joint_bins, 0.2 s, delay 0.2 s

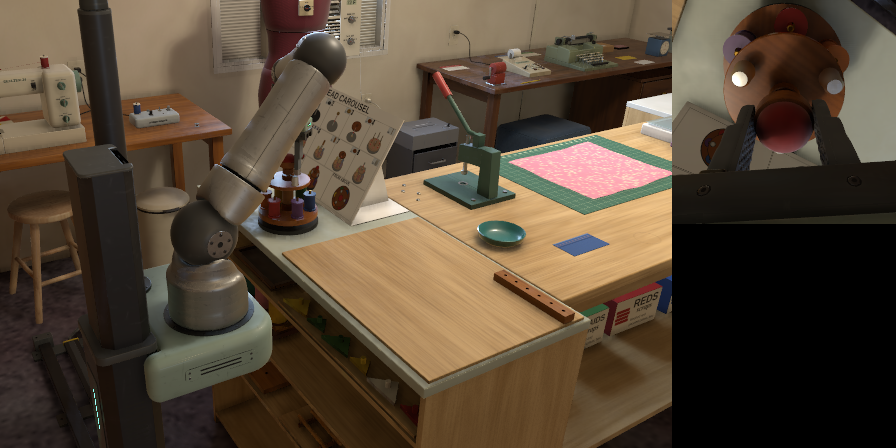R joints -8 43 60 92 -40 68 -142, 414 397 167, 0 0 -100, -61 79 0, 42. Torso joints 565. Base. Camera -342 -1039 786, 48 76 -44, 85 -52 3

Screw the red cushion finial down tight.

122 121 115 128 139 123 179 75 128 128 128 128
